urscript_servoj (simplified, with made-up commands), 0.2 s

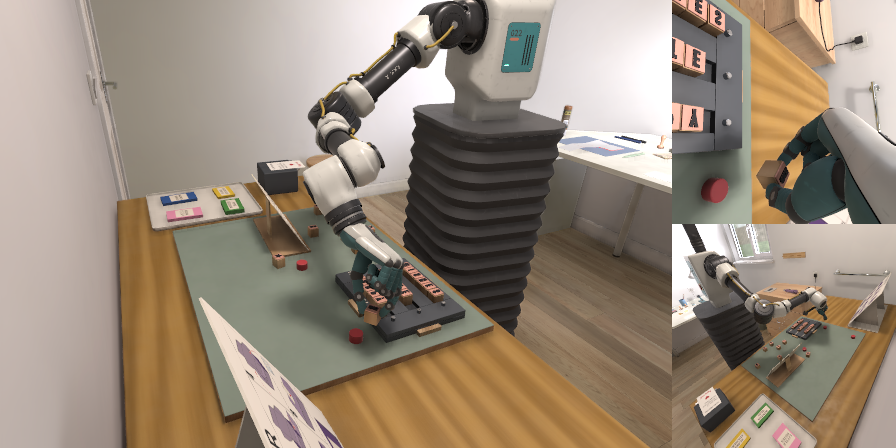R joints 3 53 87 79 -53 -80, 473 -497 94, 41 -25 -88, 51 86 -1, 9, tips 15 30 124, 16 64 125, 6 45 62, -10 43 56, -22 41 51. Torso joints 436. Base. Camera 1021 -719 534, -86 25 -44, 27 96 2
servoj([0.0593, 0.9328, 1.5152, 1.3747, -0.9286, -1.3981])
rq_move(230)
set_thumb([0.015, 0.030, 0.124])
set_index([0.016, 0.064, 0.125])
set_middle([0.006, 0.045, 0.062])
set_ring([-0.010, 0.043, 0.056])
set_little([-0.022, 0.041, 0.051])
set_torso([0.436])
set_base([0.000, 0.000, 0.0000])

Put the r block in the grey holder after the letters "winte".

servoj([0.1146, 0.9119, 1.4863, 1.5103, -1.1113, -1.6642])
rq_move(255)
set_thumb([0.016, 0.043, 0.121])
set_index([0.017, 0.053, 0.121])
set_middle([0.006, 0.044, 0.063])
set_little([-0.021, 0.041, 0.052])
set_base([0.000, 0.000, 0.0001])
